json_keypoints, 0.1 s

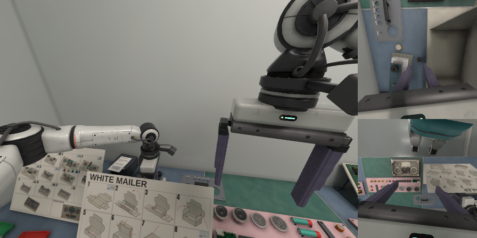R 367 -63 1179, 0 0 -100, 0 100 0, 128. L 491 243 922, 0 0 -100, -96 -27 0, 40. Base. Camera 158 28 1390, 88 28 -38, 30 -95 0
{"right": {"points": [367.3, -63.4, 1298.9, 367.2, -137.0, 1178.7, 367.5, 11.0, 1179.2]}, "left": {"points": [491.2, 242.1, 1042.4, 462.5, 234.4, 922.3, 520.3, 250.8, 922.5]}, "base": [0.0, 0.0, 0.000]}

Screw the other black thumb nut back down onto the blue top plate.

{"right": {"points": [367.1, -63.6, 1298.9, 367.0, -137.2, 1178.7, 367.3, 10.7, 1179.1]}, "left": {"points": [485.4, 241.3, 1024.4, 460.3, 225.2, 904.3, 510.4, 258.3, 904.5]}, "base": [-0.2, 0.0, 0.000]}
